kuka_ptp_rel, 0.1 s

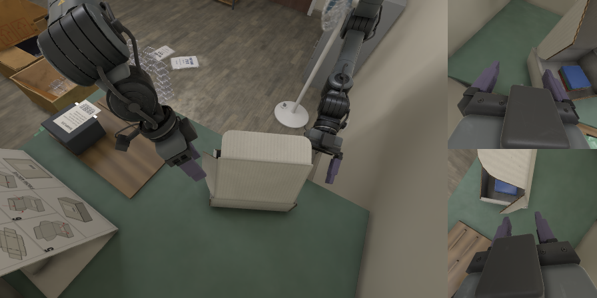R joints 60 40 -65 80 -70 -3 5, 561 -168 1030, 9 46 -88, 89 37 28, 52. L joints -17 12 -18 102 4 -19 10, 492 155 928, 88 -21 -44, -21 -98 4, 94. Torso joints 580. Base. Camera 770 -116 1457, -52 2 -85, -10 99 8

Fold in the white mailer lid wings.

R: PTP_REL {A1 0.01, A2 -0.85, A3 -0.54, A4 -2.28, A5 0.09, A6 0.87, A7 -1.64}
L: PTP_REL {A1 0.05, A2 -0.01, A3 0.00, A4 -0.03, A5 -0.01, A6 -0.01, A7 0.00}
L: GRIP(94.0)
